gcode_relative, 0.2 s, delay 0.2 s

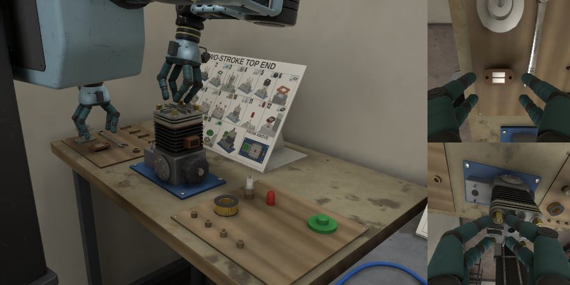R 393 70 198, -31 0 -95, 0 -100 0, 18, tips 18 -18 131, 19 17 131, -19 17 131, -19 -17 131. L 359 360 62, 0 0 -100, 98 -21 0, 64, tips 18 40 131, 19 -40 131, -19 -40 131, -19 40 131. Base. Camera -278 -561 412, 74 57 -34, 61 -79 0

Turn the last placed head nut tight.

T1 G91 G1 X4.9 Y-4.4 Z0.2 A0.0 B0.0 C23.8 S19.3
T2 G91 G1 X0.0 Y0.0 Z0.0 A0.0 B0.0 C0.0 S64.1
